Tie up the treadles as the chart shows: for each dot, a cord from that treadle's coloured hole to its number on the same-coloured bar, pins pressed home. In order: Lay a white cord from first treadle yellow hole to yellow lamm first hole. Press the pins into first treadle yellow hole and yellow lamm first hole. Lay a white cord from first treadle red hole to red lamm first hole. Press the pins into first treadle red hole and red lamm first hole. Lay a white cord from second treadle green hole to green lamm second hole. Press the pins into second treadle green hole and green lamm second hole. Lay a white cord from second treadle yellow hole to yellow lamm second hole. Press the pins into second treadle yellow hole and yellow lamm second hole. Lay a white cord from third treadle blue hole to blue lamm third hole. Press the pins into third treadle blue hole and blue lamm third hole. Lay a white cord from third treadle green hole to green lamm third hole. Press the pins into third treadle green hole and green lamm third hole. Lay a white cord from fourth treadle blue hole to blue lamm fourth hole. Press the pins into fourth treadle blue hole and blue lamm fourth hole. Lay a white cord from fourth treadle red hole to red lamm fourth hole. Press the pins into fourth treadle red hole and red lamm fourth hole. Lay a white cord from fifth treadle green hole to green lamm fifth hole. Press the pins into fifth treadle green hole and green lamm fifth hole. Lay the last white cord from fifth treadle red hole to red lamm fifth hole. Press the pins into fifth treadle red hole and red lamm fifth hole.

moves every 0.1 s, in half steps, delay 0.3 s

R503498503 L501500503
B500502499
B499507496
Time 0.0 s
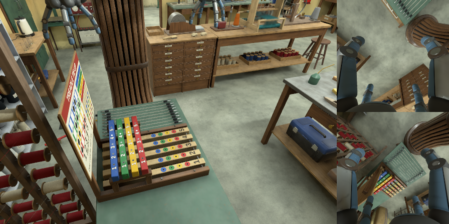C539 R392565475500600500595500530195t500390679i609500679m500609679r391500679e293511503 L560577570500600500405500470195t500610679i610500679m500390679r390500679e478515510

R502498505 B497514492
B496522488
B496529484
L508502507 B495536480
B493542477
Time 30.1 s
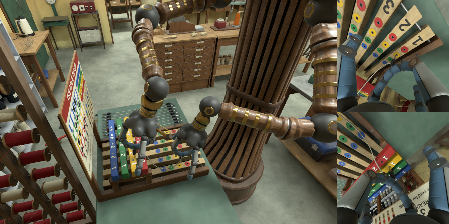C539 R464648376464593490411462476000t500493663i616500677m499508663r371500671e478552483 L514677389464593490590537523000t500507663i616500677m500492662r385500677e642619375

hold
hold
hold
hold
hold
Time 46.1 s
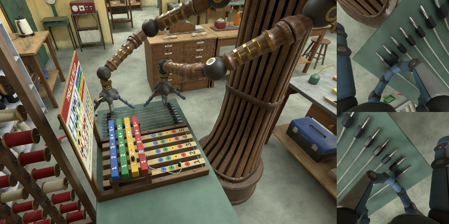C539 R406703503501600493472507596000t500493666i641500662m500508666r359500662e474587574 L493704527501600494528494404000t500507665i645500658m500492665r358500661e557602455

R553412491504470507500i496500502r504500502e495444538 L522442482503470509500i492500505r508500505
R551412493505470509500i495500503r506500504 L520444484503470509500i492500505r505500503
R545420493504472507500r504500502 L519450485504472507500i492500505r504500502
R540434493503476506500i494500504r506500503 L517458486503476506500i492500505r506500503
R528452495503484503500i494500503e496470507 L513470490501484504500i492500504r506500504
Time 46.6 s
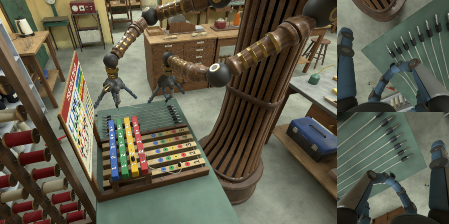C539 R417681502494600496450500586000t500493666i632500669m500507666r368500669e473572588 L497689523494600496550500413000t500506666i633500668m500492666r369500670e558601439

R518470496501490501500r506500503e494478500 L509482495500490503500r507500503
R510486499i498500501r506500503 L504492499i496500502r505500502
Ri496500502r506500503 L503496500i496500502r502500501
R501498501501500499500r505500502 Li495500502r504500502
R503498500i497500501r504500501 Li497500501
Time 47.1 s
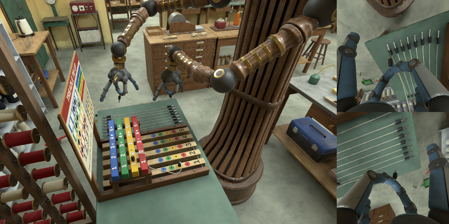C539 R426666500488599497434494575000t500493666i622500674m500507666r377500674e473562594 L501679520489599497566505425000t500506666i621500675m500492666r377500674e560603431

Ri498500501 Li498500501r503500501
Ri498500501 Lr502500500
R504496499i497500501 Lr501500500
R504494496i498500500 L504496496500498500500
R506488489500498500500i498500500 L506494489500496500500
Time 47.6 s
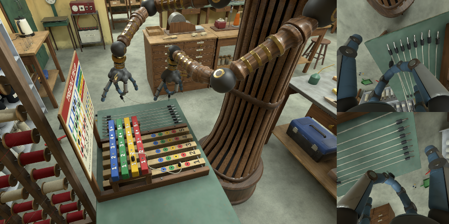C539 R426665501489599498434494575000t500493666i619500676m500507666r385500677e472562594 L501679520489599497566505425000t500506666i616500677m500492666r384500677e560603432

R510476476500494503500 L508488476501494501500
R515464464501490504500 L512482464503490503500
R520450448504486504500e478472463 L517474448504486504500
R526440434504482504500e473464451 L521468435503484506500
R527438424504480504500e473466446 L525468424503480506500
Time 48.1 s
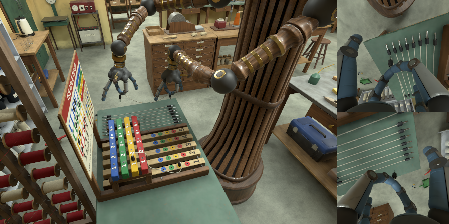C539 R427663498488599497432494573000t500493666i615500677m500507666r385500677e472561592 L501677518489599497568505427000t500506666i616500677m500492666r385500677e561604429

R532442420504480504500e473472437 L527472419504478504500
R533450416504478507500e473476429 L529476414504480504500e548510429
R536464410504478507500e477482420 L532482409501480504500e554510429
R538476406503480506500e478490413 L536488405501478504500e564514431
R539484402503480506500e483496406 L536494402503478506500e574516433
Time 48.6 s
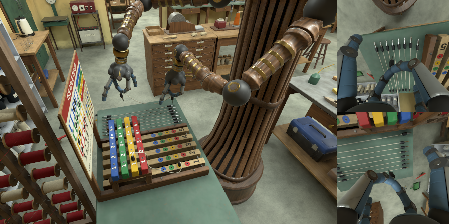C539 R433648480484599498421488561000t500493666i615500677m500507666r385500677e465551579 L507669499484599499579512440000t500506666i616500677m500492666r385500677e572607411

R541490401504478507500e485498401 L536496399503478506500e581516434
R541494401504478507500e491500398 L541498398503478503500e585514438
R541494401503480506500e497502398 L541500398503478503500e588510441
R541492401503480506500e501502397 L538500398503480506500e591504444
R542494402503478506500e507502397 L539498399503480506500e595502449
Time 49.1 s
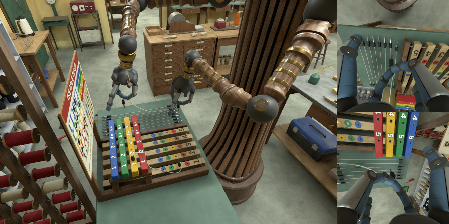C539 R442642453478598498411481542000t500493666i615500677m500507666r385500677e459548555 L515666472478597499588520458000t500506666i616500677m500492666r385500677e592612390

R542494402503478506500e512502397 L541498398503478503500e596500456
R541494401504478507500e517502396 L538498398503478503500e596496461
R541494401503478509500e522504396 L538498398503478506500e597494466
R542494399501478507500e528504399 L539498396503478506500e598492470
R542494402503480506500e532502400 L539500399501478504500e593490475
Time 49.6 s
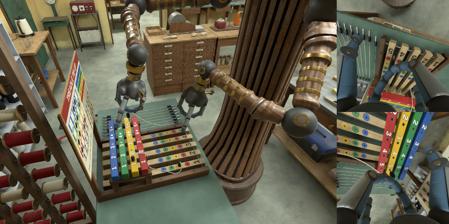C539 R453641425474597497406475523000t500493666i615500677m500507666r385500677e460547528 L526666444473596498594525477000t500506666i616500677m500492666r385500677e620614375

R539496405503480506500e538504400 L535500403504480504500
R539498410501478507500e539506410 L525504407504480504500
R536504422501478507500e539510422 L509512414503478506500
R530510436501478507500e536514436 L492518425503478506500
R525518454501480507500e529512453 L472526438501480504500
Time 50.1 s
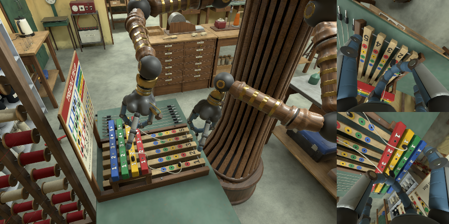C539 R463640397469595496405469502000t500493666i615500677m500507666r385500677e468547500 L535666415469595495595531498000t500506666i616500677m500492666r385500677e648612368

R523522469503482506500 L457532452501482504500
R516522482501484504500 L454530469501484504500
R513518490500488503500 L461524479501488504500
R509510497500492503500 L473516492498492504500
R506504500 L487508498
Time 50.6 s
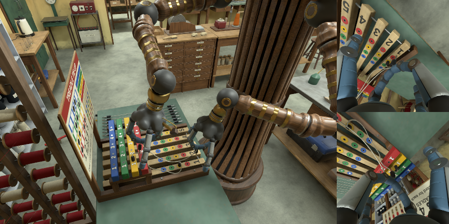C539 R472644380465593493408464482000t500493666i615500677m500507666r385500677e477549484 L531673395466594492592535518000t500506666i616500677m500492666r385500677e655613370

L496502501
hold
L498498504501500501500
hold
hold
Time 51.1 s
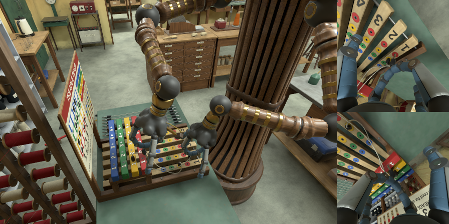C539 R474647377464593491410462476000t500493666i615500677m500507666r385500677e478551482 L525677391465593490590537524000t500506666i616500677m500492666r385500677e651616372

hold
hold
R500498506
R498498507 L498498504
hold
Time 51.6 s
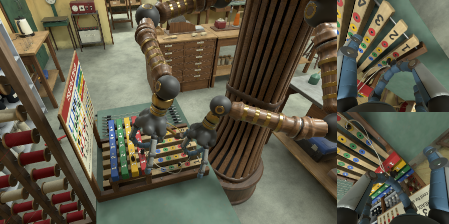C539 R473647378464593491410462476000t500493666i615500677m500507666r385500677e478551482 L525677391464593491590537524000t500506666i616500677m500492666r385500677e651616372

L500498506
hold
hold
hold
hold
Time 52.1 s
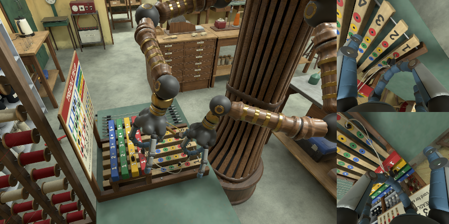C539 R473647378464593491410462476000t500493666i615500677m500507666r385500677e478551483 L524677391464593491590537524000t500506666i616500677m500492666r385500677e651616372

hold
hold
hold
hold
hold
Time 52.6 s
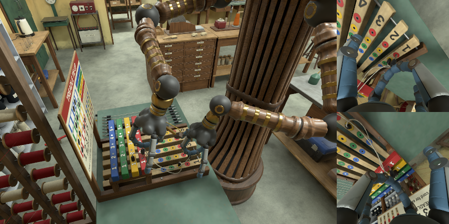C539 R473647378464593491410462476000t500493666i615500677m500507666r385500677e478551483 L524677392464593491590537524000t500506666i616500677m500492666r385500677e651616372

hold
hold
hold
hold
hold
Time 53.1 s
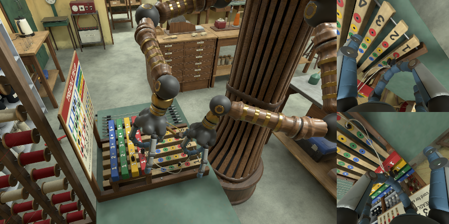C539 R473647378464593491410462476000t500493666i615500677m500507666r385500677e478551483 L524677392464593491590537524000t500506666i616500677m500492666r385500677e651616372

hold
hold
hold
hold
hold
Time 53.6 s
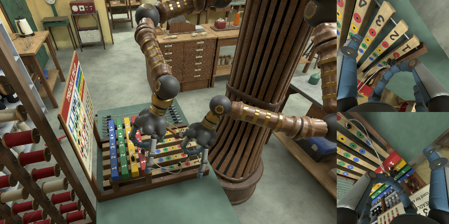C539 R473647378464593491410462476000t500493666i615500677m500507666r385500677e478551483 L524677392464593491590537524000t500506666i616500677m500492666r385500677e651616372

hold
hold
hold
hold
hold
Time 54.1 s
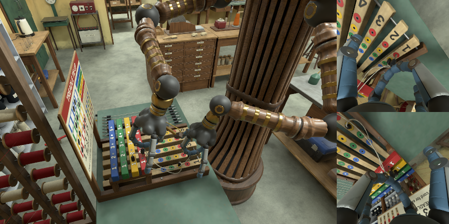C539 R473647378464593491410462476000t500493666i615500677m500507666r385500677e478551483 L524677392464593491590537524000t500506666i616500677m500492666r385500677e651616372

hold
hold
hold
hold
hold
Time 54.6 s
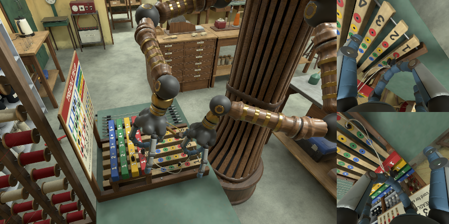C539 R473647378464593491410462476000t500493666i615500677m500507666r385500677e478551483 L524677392464593491590537524000t500506666i616500677m500492666r385500677e651616372

hold
hold
hold
hold
hold
